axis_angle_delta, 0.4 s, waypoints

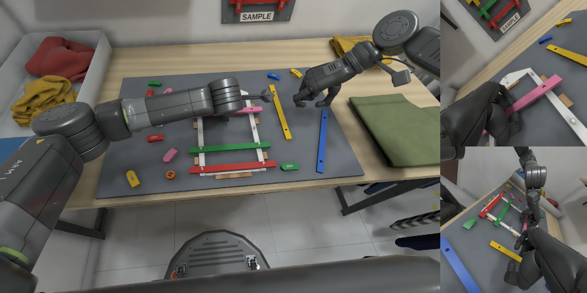R 462 -298 105, 0 0 -100, 7 100 0, 14, tips 17 26 106, 17 68 107, 6 43 74, -10 40 66, -21 39 59. L 527 -68 27, 6 0 -100, -100 1 -6, 6, tips 18 -32 107, 18 -60 108, 6 -45 62, -10 -43 56, -22 -42 50. Base. Head -5 54. Camera 104 -9 521, 51 -5 -86, -9 -100 1

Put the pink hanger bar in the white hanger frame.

right position: 2.8 1.8 -1.2; rotation: -0.11 0.06 0.99 1.4; gripper: 1.5; thumb: 0.0 -0.1 0.0; index: 0.0 0.0 0.0; middle: 0.0 0.0 0.0; ring: 0.0 0.0 0.0; little: 0.0 0.0 0.0
left position: 0.0 0.0 -0.9; gripper: 0.4; thumb: 0.0 0.0 -0.1; index: 0.0 0.0 0.0; middle: 0.0 0.0 0.0; ring: 0.0 0.0 0.0; little: 0.0 0.0 0.0
base: 0.0 0.0 0.0
head: 0.0 -0.1
